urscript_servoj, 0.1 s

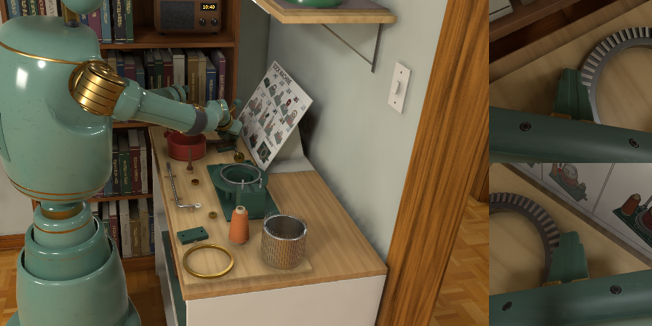R joints 70 -4 -83 45 53 -44 -136, 666 76 25, 57 34 -75, 51 -86 0, 0. L joints 37 24 -42 96 34 -108 -76, 567 240 25, 52 33 -79, 52 -85 -1, 0. Torso joints 287. Base. Camera -269 -1432 882, 48 74 -48, 85 -52 6
servoj([1.2295, -0.0722, -1.4473, 0.7818, 0.9248, -0.7755, -2.3794]) # right
rq_move(255) # right
servoj([0.6390, 0.4124, -0.7331, 1.6750, 0.5865, -1.8807, -1.3243]) # left
rq_move(255) # left
set_torso([0.287])
set_base([0.000, 0.000, 0.0000])

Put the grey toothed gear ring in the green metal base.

servoj([1.2526, -0.0440, -1.4315, 0.8773, 0.9430, -0.8504, -2.3306]) # right
servoj([0.6486, 0.3984, -0.7023, 1.7237, 0.6223, -1.9522, -1.3168]) # left
set_base([0.000, 0.000, -0.0001])
